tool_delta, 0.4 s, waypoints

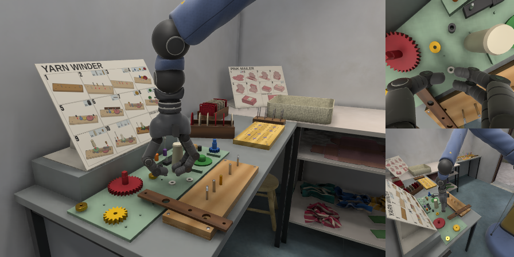R -60 329 649, 0 100 -1, 91 1 41, 15, tips 0 -21 158, 15 17 160, -15 17 160. Base. Camera 373, 0 29 96, 100 0 0

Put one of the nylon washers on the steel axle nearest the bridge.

R503501534499501503499t500501500i500501501m500501501 B500500500
